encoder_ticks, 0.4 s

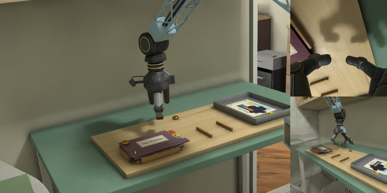R joints -54 44 -15 89 14 49 41, 592 516 73, 0 0 -100, 99 -13 0, 33, tips 0 -29 158, 30 125 156, 0 27 160, -30 125 157. Torso joints 475. Camera -702 654 574, 95 -7 -31, -10 -99 -9
1428,2550,1874,3064,2209,2602,2517,33,0,-29,158,30,125,156,0,27,160,-30,125,157,475

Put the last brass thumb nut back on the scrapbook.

1561,2566,1938,3031,2150,2608,2173,33,0,-30,158,30,125,156,0,27,160,-30,125,157,475
